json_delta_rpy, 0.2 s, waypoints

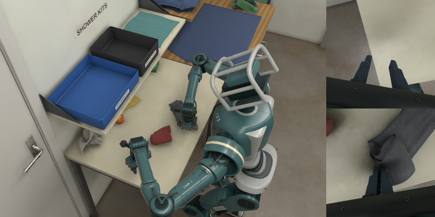R 301 -101 800, 4 -28 -96, 15 -95 28, 4. L 397 289 888, 6 -3 -100, -43 -90 0, 38. Base. Camera -55 982 2255, 28 -59 -76, -91 -41 -1

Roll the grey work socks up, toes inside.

{"right": {"position": {"x": 0.3, "y": -0.8, "z": 0.6}, "rotation": {"roll": 0.0, "pitch": 0.2, "yaw": 0.1}, "grip": 0.04}, "left": {"position": {"x": 0.1, "y": 0.0, "z": -0.1}}, "base": {"forward": 0.0, "left": 0.3, "turn_left": 0.0}}
